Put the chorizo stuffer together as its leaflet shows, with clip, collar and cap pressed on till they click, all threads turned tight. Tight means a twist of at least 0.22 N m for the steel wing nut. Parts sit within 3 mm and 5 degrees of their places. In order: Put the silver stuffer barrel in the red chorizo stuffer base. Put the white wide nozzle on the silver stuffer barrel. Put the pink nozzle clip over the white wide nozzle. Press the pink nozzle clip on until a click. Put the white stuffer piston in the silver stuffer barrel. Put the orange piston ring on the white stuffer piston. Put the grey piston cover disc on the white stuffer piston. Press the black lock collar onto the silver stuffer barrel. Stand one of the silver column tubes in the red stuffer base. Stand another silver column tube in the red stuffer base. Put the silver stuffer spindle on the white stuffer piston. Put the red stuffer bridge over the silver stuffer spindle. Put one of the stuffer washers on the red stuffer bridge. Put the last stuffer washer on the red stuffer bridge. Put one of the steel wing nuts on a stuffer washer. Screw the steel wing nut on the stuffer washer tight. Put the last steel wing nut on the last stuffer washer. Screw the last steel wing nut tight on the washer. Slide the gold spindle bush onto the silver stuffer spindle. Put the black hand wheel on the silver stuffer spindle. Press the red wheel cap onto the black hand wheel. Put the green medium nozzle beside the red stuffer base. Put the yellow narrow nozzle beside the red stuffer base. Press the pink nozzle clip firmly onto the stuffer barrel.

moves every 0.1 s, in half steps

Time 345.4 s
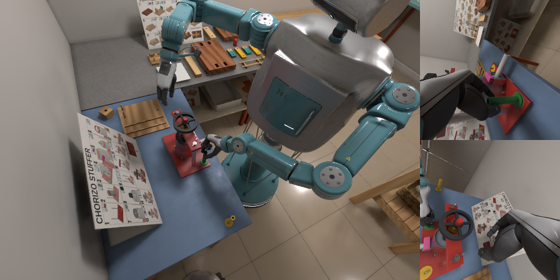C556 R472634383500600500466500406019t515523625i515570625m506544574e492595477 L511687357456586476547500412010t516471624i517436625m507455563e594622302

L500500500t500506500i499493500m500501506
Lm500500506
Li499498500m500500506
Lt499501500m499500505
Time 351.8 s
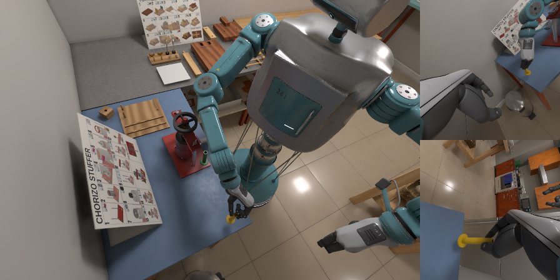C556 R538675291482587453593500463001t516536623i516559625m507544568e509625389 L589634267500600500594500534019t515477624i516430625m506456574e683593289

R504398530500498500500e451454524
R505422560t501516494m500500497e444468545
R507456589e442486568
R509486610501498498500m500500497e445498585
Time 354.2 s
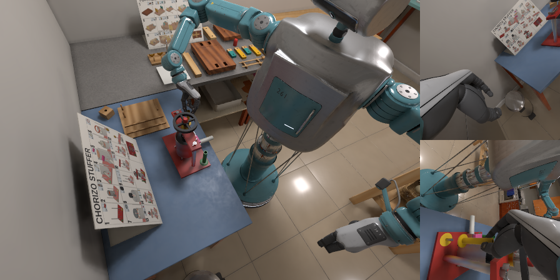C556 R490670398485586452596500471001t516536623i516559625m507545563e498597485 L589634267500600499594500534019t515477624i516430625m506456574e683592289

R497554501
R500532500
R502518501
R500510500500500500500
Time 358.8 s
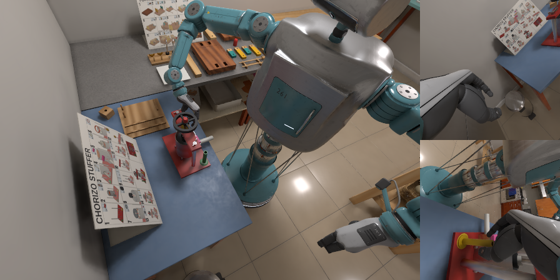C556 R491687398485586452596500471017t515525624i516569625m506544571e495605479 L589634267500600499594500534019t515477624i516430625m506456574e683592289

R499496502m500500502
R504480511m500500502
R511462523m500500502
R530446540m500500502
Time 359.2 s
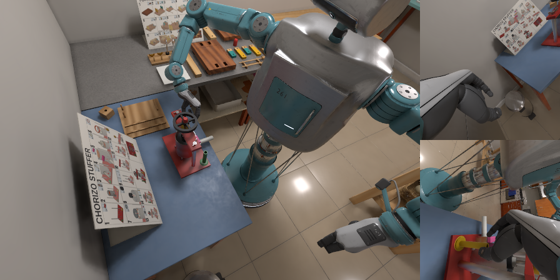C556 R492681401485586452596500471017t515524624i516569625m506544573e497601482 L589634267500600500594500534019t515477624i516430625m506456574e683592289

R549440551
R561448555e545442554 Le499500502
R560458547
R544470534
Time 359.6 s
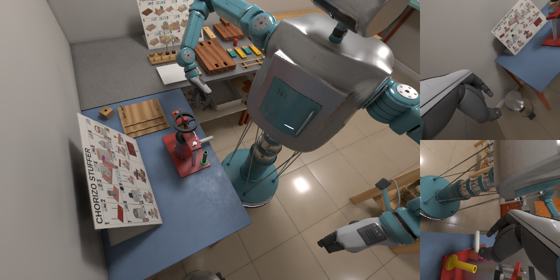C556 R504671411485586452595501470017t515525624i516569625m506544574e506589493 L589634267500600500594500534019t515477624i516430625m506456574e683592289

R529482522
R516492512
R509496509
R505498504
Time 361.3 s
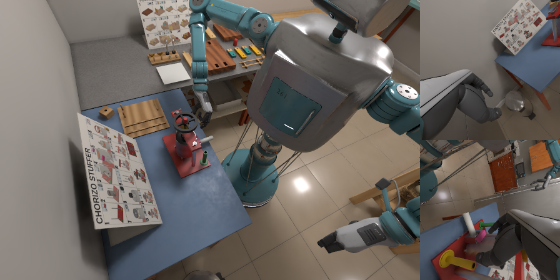C556 R501678392462587469563500422035t515513624i515581625m506544574e500597487 L589634267500600499594500534019t515477624i516430625m506456574e683592289

R488518455500536500500
R487520461499532502500
R491520476499518502500
R495518491499508502500
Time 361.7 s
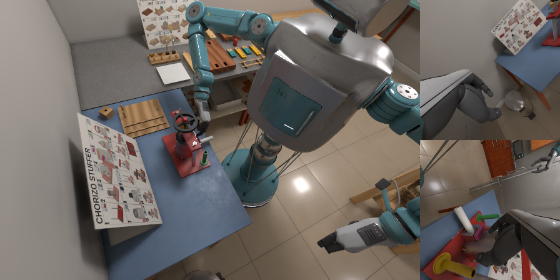C556 R499682386456587476548500412035t515513624i515581625m506544574e497606481 L589634267500600500594500534019t515477624i516430625m506456574e683592289

R498514499
R500510500
hold
hold
hold
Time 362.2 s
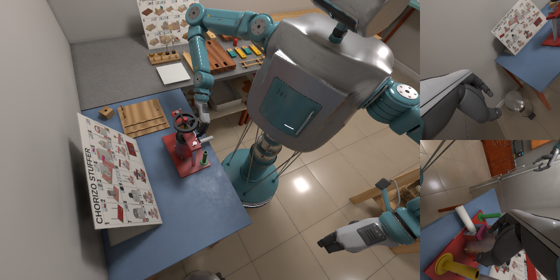C556 R499684386456587476547500412035t515513624i515581625m506544574e497608480 L589634267500600500594500534019t515477624i516430625m506456574e683592289

R509504485
R518510466
R520520461
R516528470
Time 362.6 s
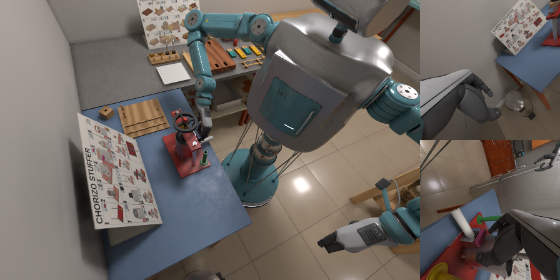C556 R502686380456587476547500412035t515513624i515581625m506544574e495613476 L589634267500600500594500534019t515477624i516430625m506456574e683592289

R510528483
R506522492
R503512495
R503504493
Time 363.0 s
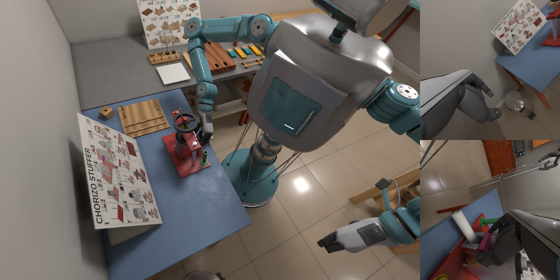C556 R503690378456587476547500412035t515513624i515581625m506544574e495618473 L589634267500600499594500534019t515477624i516430625m506456574e683592289

R503500493
R503500493
R503500495
R501500498
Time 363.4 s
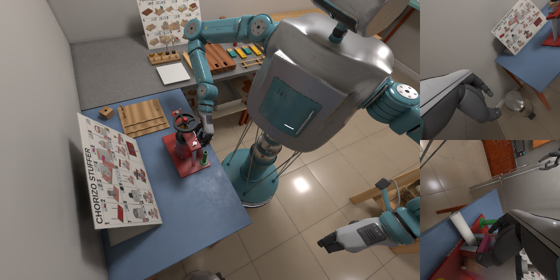C556 R504691376456587477547500412037t515511624i515581625m506544574e495619472 L589634267500600499594500534019t515477624i516430625m506456574e683592289

R497498507
R491498514
R492498512
R497500505
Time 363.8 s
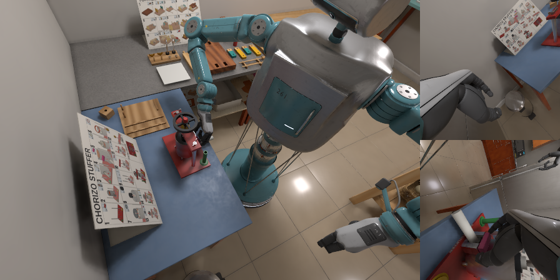C556 R503690378456586476547500412036t515512624i515581625m506544574e496617474 L589634267500600500594500534019t515477624i516430625m506456574e683592289

hold
hold
R501502498501500498500
R502502496
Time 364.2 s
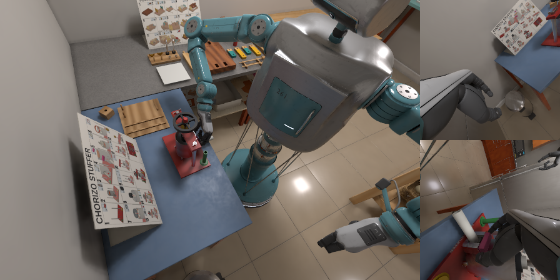C556 R503690378456587477547500412036t515512624i515581625m506544574e495617474 L589634267500600499594500534019t515477624i516430625m506456574e683592289

R503502495
R503500493
R505500489
R506500487
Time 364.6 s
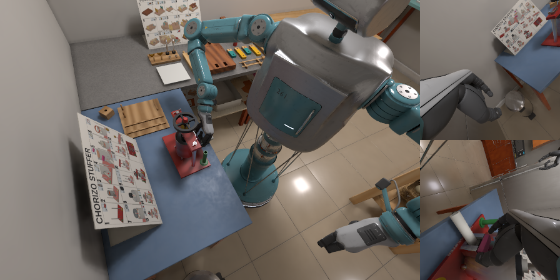C556 R504691377456587477547500412036t515511624i515581625m506544574e495619472 L589634267500600499594500534019t515477624i516430625m506456574e683592289

hold
R501498498
R496498509t500503500
R492498516t500504500
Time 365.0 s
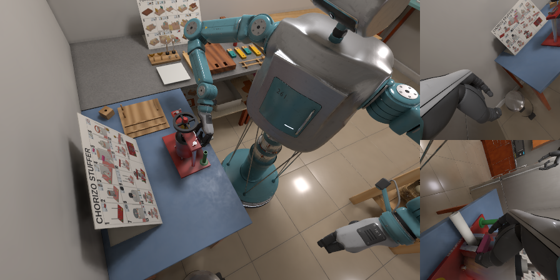C556 R503690377456587477547500412036t515512624i515581625m506544574e495619472 L589634267500600500594500534019t515477624i516430625m506456574e683592289

R493498515
Rt500501500
Rt500499500
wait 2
R501502498499500502500
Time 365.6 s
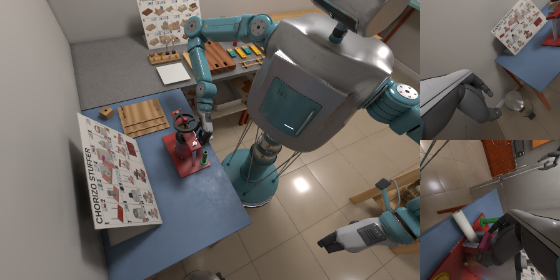C556 R503690378456587477547500412035t515512624i515581625m506544574e495617474 L589634267500600500594500534019t515477624i516430625m506456574e683592289

R502504496
R503504495
R503500493
R506500487
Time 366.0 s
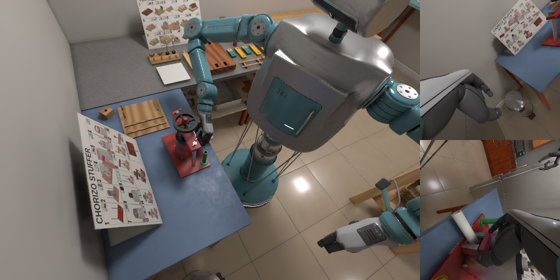C556 R503691377456587476547500412036t515512624i515581625m506544574e496619473 L589634267500600500594500534019t515477624i516430625m506456574e683592289

R507500485
R504500491
Rt500503500
R496498509t500504500
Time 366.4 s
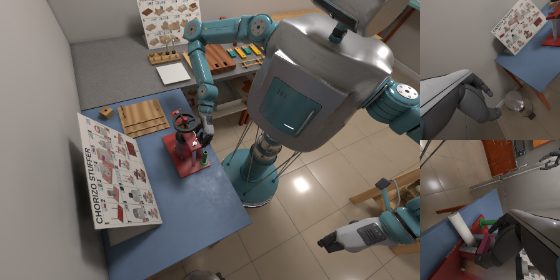C556 R504691376456587477547500412039t515509624i515581625m506544574e495620472 L589634267500600499594500534019t515477624i516430625m506456574e683592289

R492498518t500505500
R491498515
R497500507t500501500
hold
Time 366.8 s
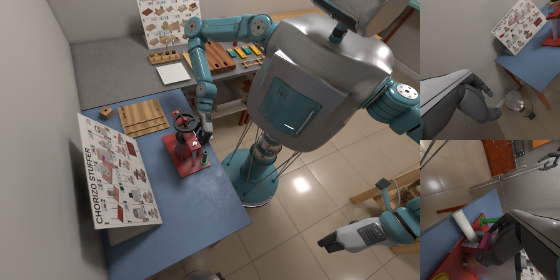C556 R503690378456586476547500412035t515513624i515581625m506544574e496618474 L589634267500600499594500534019t515477624i516430625m506456574e683592289

Rt500499500
hold
R501500498
hold
R503502495
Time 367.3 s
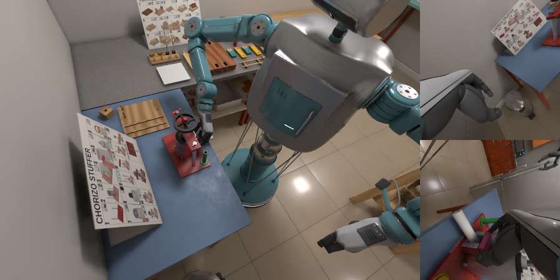C556 R503690378456587476547500412035t515512624i515581625m506544574e496618474 L589634267500600500594500534019t515477624i516430625m506456574e683592289

R503502493
R505500489
R507500485
R509500486
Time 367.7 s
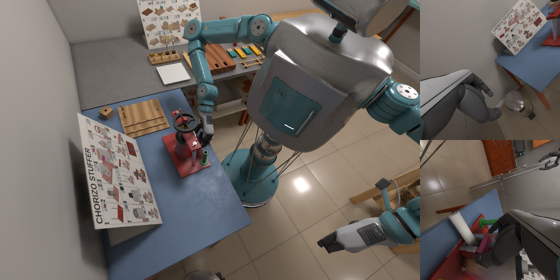C556 R504691376456587477547500412038t515509624i515581625m506544574e495620472 L589634267500600499594500534019t515477624i516430625m506456574e683592289

hold
R499498502500500500500t501504500
R490498517t501504500
R488498521t500504500
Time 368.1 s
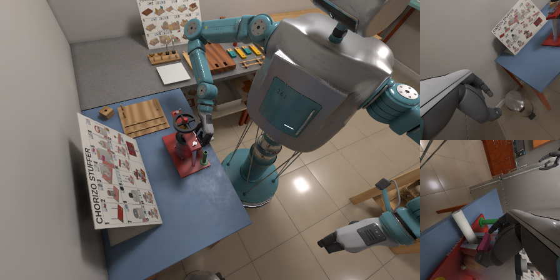C556 R503690377456586477547500412036t515512624i515581625m506544574e495619472 L589634267500600500594500534019t515477624i516430625m506456574e683592289

Rt500501500
hold
Rt500499500
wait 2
R501500498
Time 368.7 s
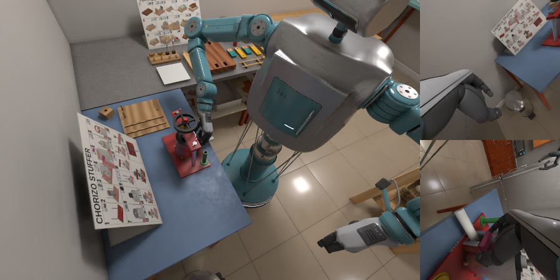C556 R503690378456587477547500412035t515512624i515581625m506544574e496618474 L589634267500600499594500534019t515477624i516430625m506456574e683592289

hold
R499500502
R497500505
R495500511
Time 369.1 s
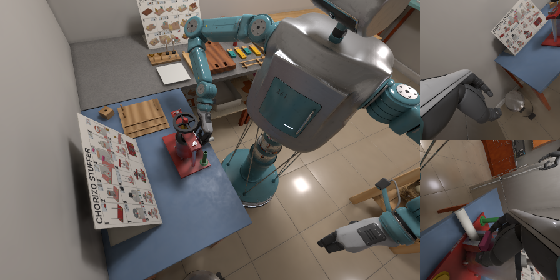C556 R502690379456587477547500412036t515512624i515582625m506544574e496618474 L589634267500600500594500534019t515477624i516430625m506456574e683592289

R493500515
R495500511
R498500504i500496500
R504500491
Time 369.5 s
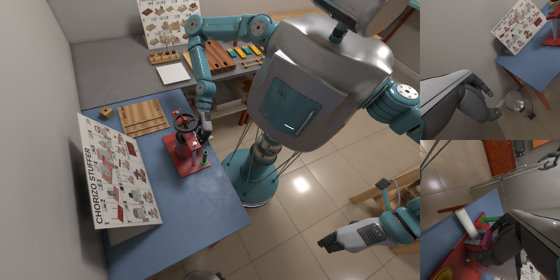C556 R502690380456587477547500412037t515512624i515584625m506544574e496616475 L589634267500600500594500534019t515477624i516430625m506456574e683592289

R509498480i500495500
R508498482
Ri499500500
Ri500501500
hold
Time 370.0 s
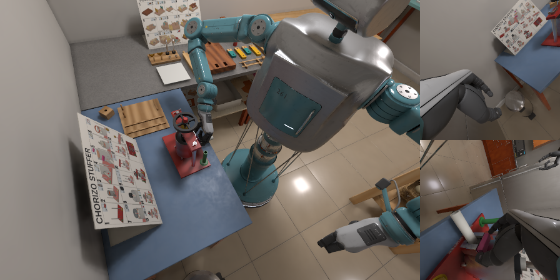C556 R503690378456586477547500412035t515512624i515581625m506544574e496618473 L589634267500600499594500534019t515477624i516430625m506456574e683592289

Ri500501500
hold
R499504502
hold
R501502498
R504500491
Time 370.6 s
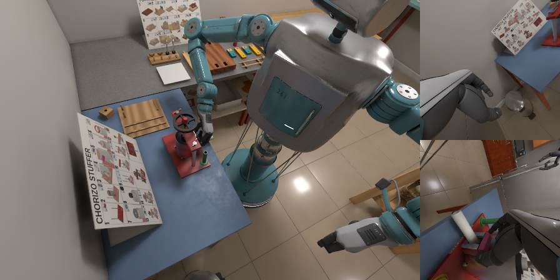C556 R503691378456587477547500412035t515512624i515581625m506544574e496619473 L589634267500600499594500534019t515477624i516430625m506456574e683592289

R507500485
R506500487
hold
R499498502499500497500t500504500
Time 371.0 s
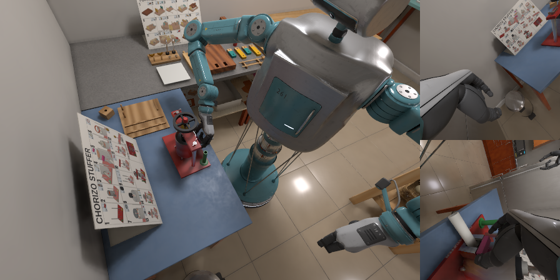C556 R504691376456587477547501412039t515509624i515581625m506544574e495620472 L589634267500600499594500534019t515477624i516430625m506456574e683592289

R493498515t499505500
R492498518t499505500
R495500511
Rt501500500
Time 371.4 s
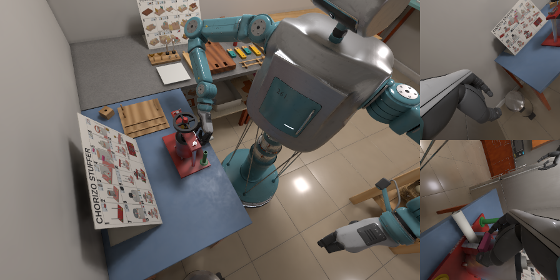C556 R503690378457587476547499412034t515513624i515581625m506544574e496618474 L589634267500600499594500534019t515477624i516430625m506456574e683592289

Rt500499500
Rt500499500
hold
R500500500499500502500
R501502498501500503500
R503502495
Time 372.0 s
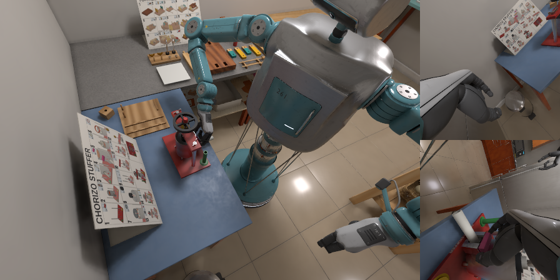C556 R503691378456587477547500412035t515513624i515581625m506544574e496618474 L589634267500600499594500534019t515477624i516430625m506456574e683592289

R504500491
R506500487
R509500486
hold
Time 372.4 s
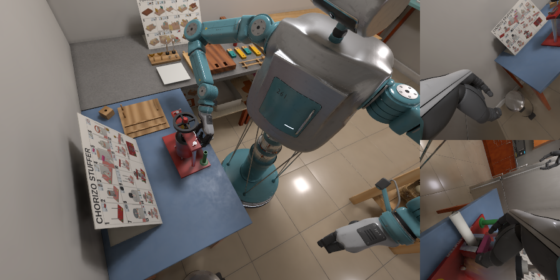C556 R504691376455587477547501412038t515510624i515581625m506544574e496620472 L589634267500600499594500534019t515477624i516430625m506456574e683592289

hold
R494498508t501503500
R490498517t501504500
R492498516
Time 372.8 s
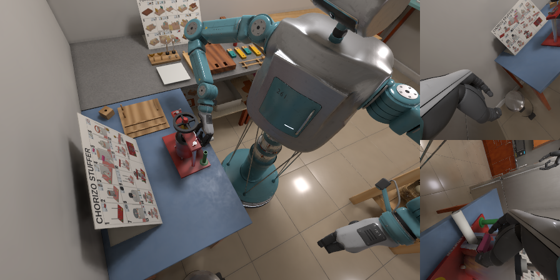C556 R503690377456587477547500412035t515512624i515581625m506544574e496619473 L589634267500600500594500534019t515477624i516430625m506456574e683592289

R497500507t500501500
Rt500499500
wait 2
R499500502
R497500505498500499500
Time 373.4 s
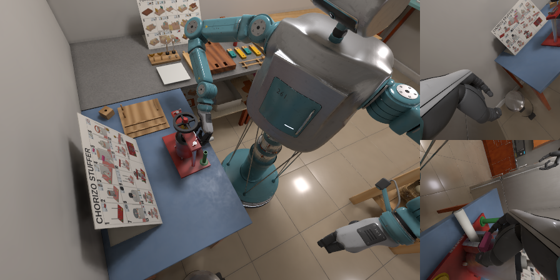C556 R503690378456587477547500412035t515512624i515581625m506544574e496618474 L589634267500600500594500534019t515477624i516430625m506456574e683592289

R497500507
R496500509
R497500507
R495500506
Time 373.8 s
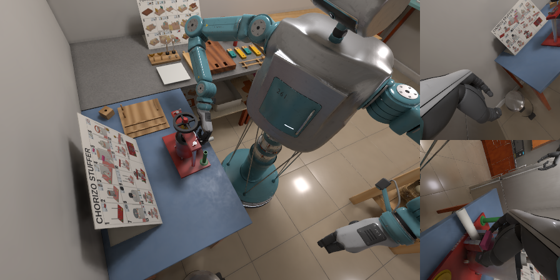C556 R502690380456587476547499412037t515512624i515584625m506544574e496617475 L589634267500600500594500534019t515477624i516430625m506456574e683592289

hold
Ri501496500
hold
Ri501495500
Ri500494500
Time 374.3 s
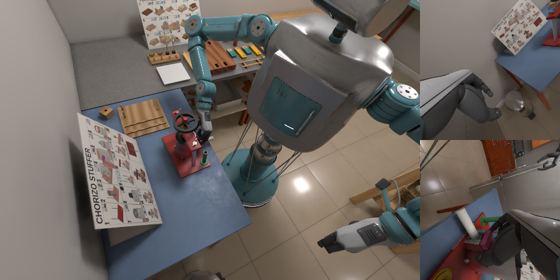C556 R502690380456587476547499412037t515512624i516584626m506544574e496616475 L589634267500600500594500534019t515477624i516430625m506456574e683592289

R501500498
R504500491502500501500i500494500
R506494487
R506488492
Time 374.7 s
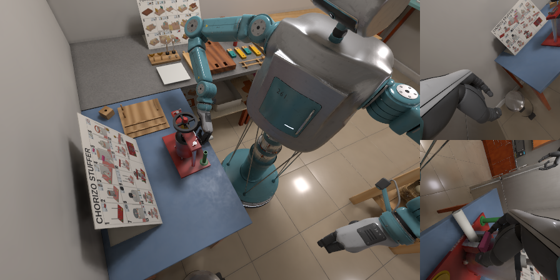C556 R503690379456587477547500412034t516512624i516578626m506544574e496618474 L589634267500600499594500534019t515477624i516430625m506456574e683592289

R504474500i500502500
R505458509501502498500
R500446529503510495500i500503500
R485438557503520488500
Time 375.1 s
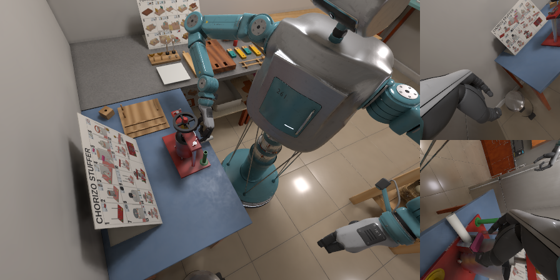C556 R503683380456587478546500411035t515512624i516580626m506544574e496612477 L589634267500600500594500534019t515477624i516430625m506456574e683592289

R474434580504528482500
R467432590505532480500
R461428583506536478500
R455420569506540477500
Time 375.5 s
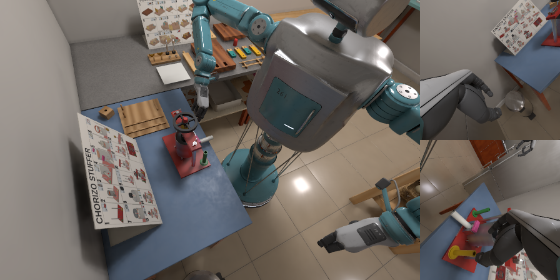C556 R497668399465593490523499403035t515512624i516581626m506544574e503590491 L589634267500600500594500534019t515477624i516430625m506456574e683592289

R445414538504542473500
R436410499502544472500
R433414464500542471500
R436422437498538475500
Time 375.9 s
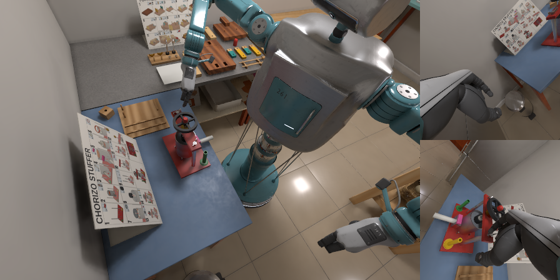C556 R485649401483599500492499400035t515512624i516581626m506544574e506581493 L589634267500600499594500534019t515477624i516430625m506456574e683592289

R443432427497534479500
R450442428498530481500
R458454443498522486500
R472468461500516491500e469536453
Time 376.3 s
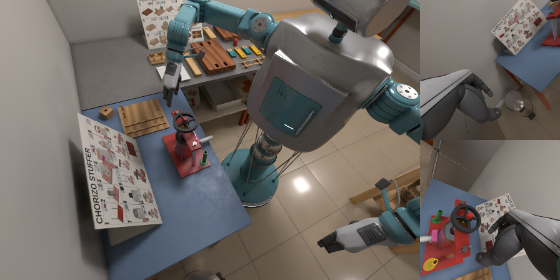C556 R475637387497600500471500404035t515512624i516581626m506544574e495598480 L589634267500600499594500534019t515477624i516430625m506456574e683592289

R484482477500510496500e482514467
R491490487499506497500
R496496494
hold
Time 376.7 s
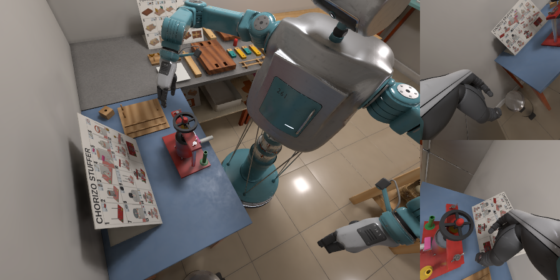C556 R473634383501600500466500406035t515512624i516581626m506544574e492601476 L589634267500600499594500534019t515477624i516430625m506456574e683592289

hold
hold
R515516520502492505500
R529534542501484512500
